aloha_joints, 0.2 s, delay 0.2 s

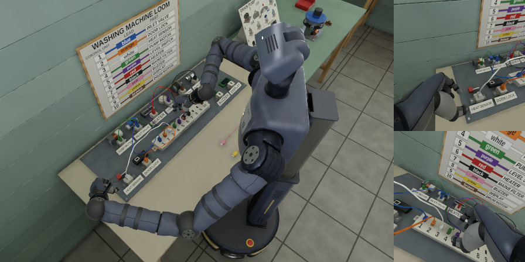R joints 60 50 -90 138 21 -98 120, 417 -161 172, 13 18 -98, 87 -49 3, 16, tips 15 25 124, 15 69 126, 6 43 74, -10 40 67, -22 39 60. L joints 39 30 -15 66 74 -79 -17, 611 251 155, -25 -45 -86, -89 46 2, 16, tips 15 -25 125, 15 -69 126, 6 -43 74, -10 -40 66, -21 -39 59. Torso joints 784. Base. Camera 218 651 1194, 8 -58 -81, -99 -17 3
[0.679, 0.529, -0.257, 1.153, 1.295, -1.378, -0.297, 0.17, 0.015, -0.025, 0.125, 0.015, -0.069, 0.126, 0.006, -0.043, 0.074, -0.010, -0.040, 0.066, -0.021, -0.039, 0.059, 1.050, 0.872, -1.565, 2.411, 0.366, -1.702, 2.087, 0.17, 0.015, 0.025, 0.124, 0.015, 0.069, 0.126, 0.006, 0.043, 0.074, -0.010, 0.040, 0.067, -0.022, 0.039, 0.060, 0.784, 0.000, 0.000, 0.000]

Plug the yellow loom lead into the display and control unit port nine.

[0.437, 0.659, -0.250, 1.660, 1.153, -1.338, -0.075, 0.17, 0.016, -0.025, 0.125, 0.015, -0.069, 0.126, 0.006, -0.044, 0.075, -0.010, -0.040, 0.065, -0.021, -0.039, 0.058, 1.082, 0.820, -1.578, 2.414, 0.452, -1.856, 2.025, 0.17, 0.015, 0.025, 0.124, 0.015, 0.069, 0.126, 0.006, 0.043, 0.074, -0.010, 0.041, 0.067, -0.021, 0.039, 0.061, 0.784, 0.000, 0.000, 0.000]
